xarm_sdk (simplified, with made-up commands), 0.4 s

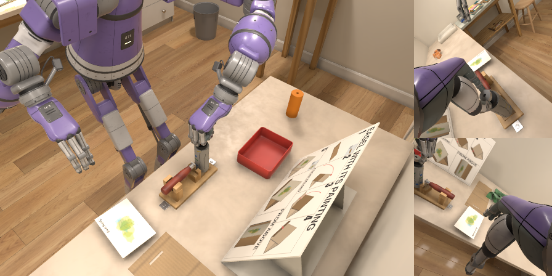R 317 -365 209, 0 0 -100, 100 0 0, 96, tips 15 -12 123, 21 106 124, 4 106 125, -13 107 122. L 474 -86 146, 0 0 -100, 12 99 0, 10, tips 15 -30 124, 15 -66 126, 6 -44 74, -10 -40 66. Base. Camera 887 -520 803, -46 50 -74, 72 69 2
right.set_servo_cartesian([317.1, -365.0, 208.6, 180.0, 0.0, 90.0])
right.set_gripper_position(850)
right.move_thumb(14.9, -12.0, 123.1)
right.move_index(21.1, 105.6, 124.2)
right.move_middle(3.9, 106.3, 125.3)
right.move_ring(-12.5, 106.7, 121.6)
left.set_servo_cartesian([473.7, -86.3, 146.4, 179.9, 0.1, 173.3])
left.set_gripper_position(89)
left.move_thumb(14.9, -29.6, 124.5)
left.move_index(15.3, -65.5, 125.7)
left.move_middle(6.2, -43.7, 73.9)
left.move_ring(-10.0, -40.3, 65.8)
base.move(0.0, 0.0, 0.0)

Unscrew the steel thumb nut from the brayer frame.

right.set_servo_cartesian([317.1, -365.2, 208.5, 180.0, 0.0, 90.0])
left.set_servo_cartesian([474.4, -86.3, 146.2, 179.9, 0.1, 180.1])
left.set_gripper_position(0)
left.move_thumb(16.1, -42.6, 120.3)
left.move_index(16.8, -51.2, 121.6)
left.move_middle(6.2, -43.8, 68.5)
left.move_ring(-9.9, -40.4, 60.7)
